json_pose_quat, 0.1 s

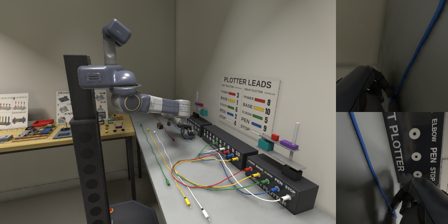R 496 40 1, 6 -66 -75, 100 5 4, 0, tips 17 35 106, 19 58 108, 6 44 70, -10 40 62, -21 39 56. L 487 799 2, 1 66 -75, -100 -3 -4, 1, tips 17 -35 106, 19 -57 108, 7 -44 68, -10 -40 60, -21 -39 55. Base. Camera 41 -918 486, 29 92 -27, 95 -30 -1
{"right": {"position": [0.496, 0.040, 0.001], "rotation": [0.268, 0.649, 0.674, -0.229], "gripper": 0.000, "thumb": [0.017, 0.035, 0.106], "index": [0.019, 0.058, 0.108], "middle": [0.006, 0.044, 0.070], "ring": [-0.010, 0.040, 0.062], "little": [-0.021, 0.039, 0.056]}, "left": {"position": [0.487, 0.799, 0.002], "rotation": [0.257, -0.675, 0.649, 0.239], "gripper": 0.001, "thumb": [0.017, -0.035, 0.106], "index": [0.019, -0.057, 0.108], "middle": [0.007, -0.044, 0.068], "ring": [-0.010, -0.040, 0.060], "little": [-0.021, -0.039, 0.055]}, "base": [0.000, 0.000, 0.000]}

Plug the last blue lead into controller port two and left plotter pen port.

{"right": {"position": [0.495, 0.043, 0.014], "rotation": [0.268, 0.648, 0.674, -0.230], "thumb": [0.020, 0.052, 0.096], "index": [0.023, 0.041, 0.097], "middle": [0.006, 0.044, 0.067], "ring": [-0.010, 0.040, 0.059], "little": [-0.021, 0.039, 0.054]}, "left": {"position": [0.487, 0.798, 0.015], "rotation": [0.265, -0.673, 0.643, 0.251], "gripper": 0.000, "thumb": [0.020, -0.053, 0.095], "index": [0.022, -0.038, 0.095], "middle": [0.007, -0.044, 0.066], "ring": [-0.010, -0.041, 0.057], "little": [-0.021, -0.039, 0.053]}}
